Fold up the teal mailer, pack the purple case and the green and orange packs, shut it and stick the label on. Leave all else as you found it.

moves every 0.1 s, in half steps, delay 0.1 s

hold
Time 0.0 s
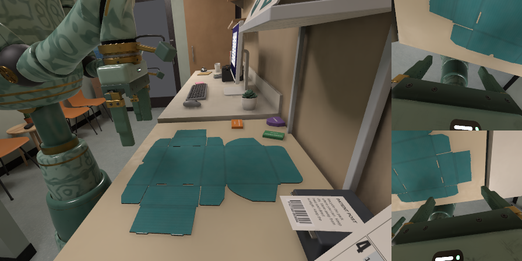C525 R467538338501600500494500400110e402504363 L444560426500600500495500400110e385514466

Le506500509
Le516498525
Le523498533
hold
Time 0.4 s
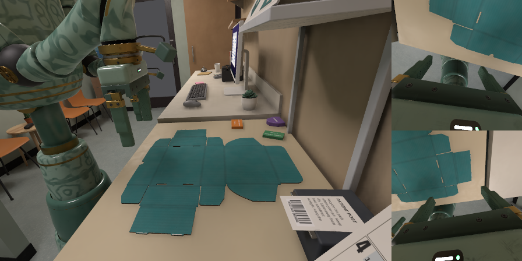C525 R467538338501600500494500400110e402504363 L444560426500600501495501400110e386514468

hold
hold
hold
B503495498
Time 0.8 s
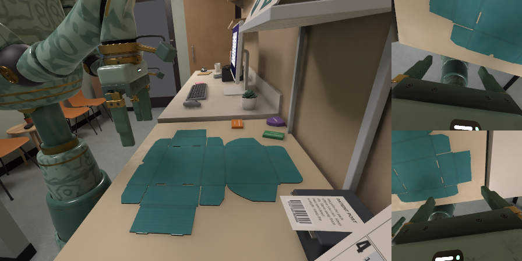C525 R467538338501600500494500400110e402504363 L444560426500600500495500400110e388514470

B509486493
B516475488
B520469485
B521467484
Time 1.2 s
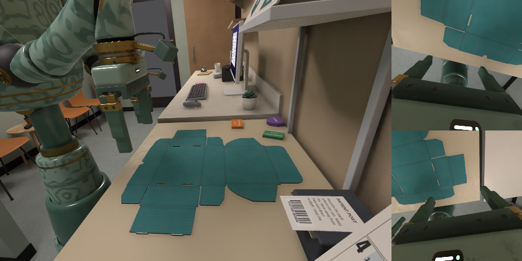C525 R469538329501600500492500400110e404504357 L448560417500600500492500400110e392514464

B518471486
L496498505 B512481491
hold
hold
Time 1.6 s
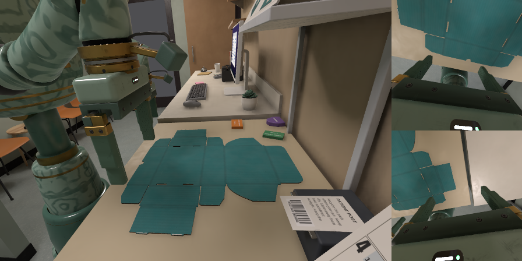C525 R472539313500600501489501401110e408504343 L455560402500600501489501401110e401514451

hold
hold
hold
Le508498509
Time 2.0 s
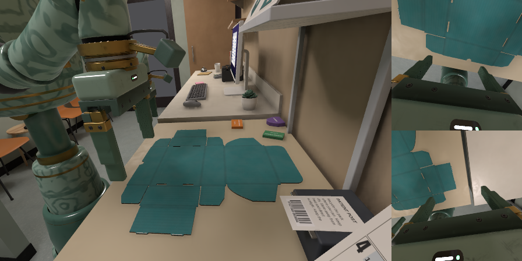C525 R472538314501600500489500401110e409504343 L454560403500600500489500401110e401514450

Le533492535
Le559482558
Le575472567
L500500500e580462563
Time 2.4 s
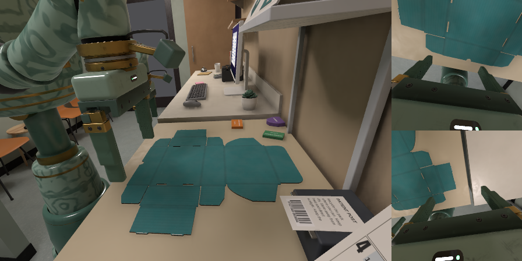C525 R472538314501600500489500401110e409504343 L454560403500600501489501401110e407512456

Le582454555
Le579448545
Le576442535
L499500502e575436527
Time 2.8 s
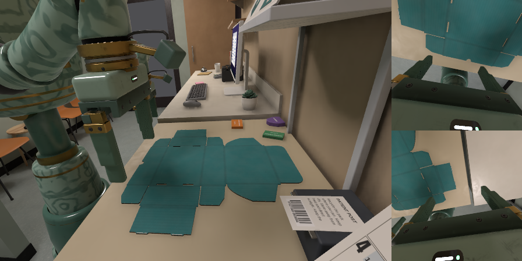C525 R472538314501600500489500401110e409504343 L454560403501600501489501401110e423503468

L499500502e572430517
Le568428506
L499498502e564424498
Le561422489
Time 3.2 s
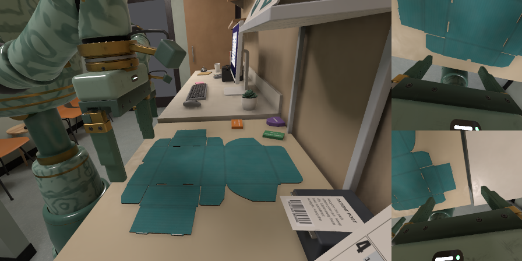C525 R472538314501600500489500401110e408504343 L454560403501600500489501401110e438489471

Le556422480
Le551422473
L500498500e545420464
Le540420455
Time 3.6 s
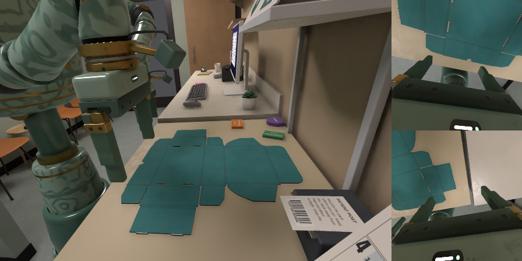C525 R472538314501600500489500401110e408504343 L454560403500600500489500401110e449474468

L500498503502500501500e532420449
Le524422438
Le516426432
L500498500e509440439
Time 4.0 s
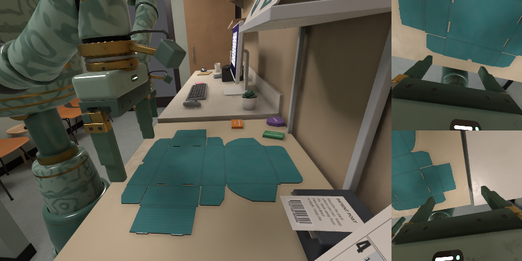C525 R472538314501600500489500401110e409504343 L454560403500600500489500401110e456457457

Le503468467
L499498502
hold
hold
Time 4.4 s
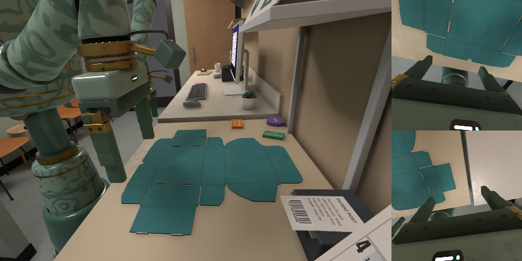C525 R472538314501600500489500401110e408504343 L454560403500600500489500401110e457450449

hold
R500498500e491510468
Re479516431
Re475512411
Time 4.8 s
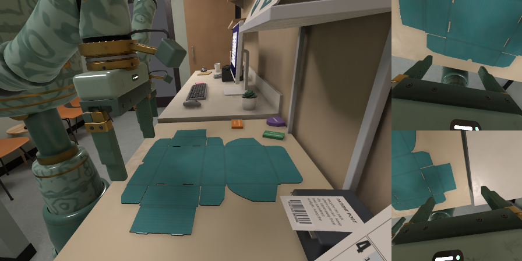C525 R472538315501600500489500401110e408504341 L454560403500600500489500401110e457450449

Re478504410
R498500499e483496417 L500500500
Re485492423
Re489486429
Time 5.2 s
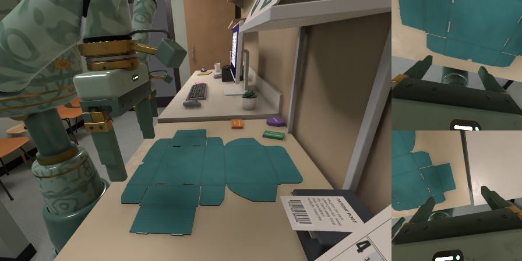C525 R472538314500600500489500401110e404506323 L454560403500600500489500401110e457450449

Re491482433
Re493478437
Re496476442
hold
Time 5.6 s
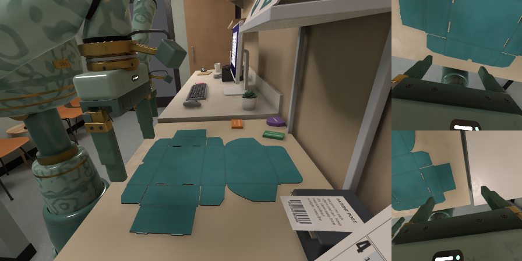C525 R472538314500600500489500401110e402502310 L454560403500600500489500401110e457450450

hold
hold
hold
R498498499
Re500502490 L498498499e501498498
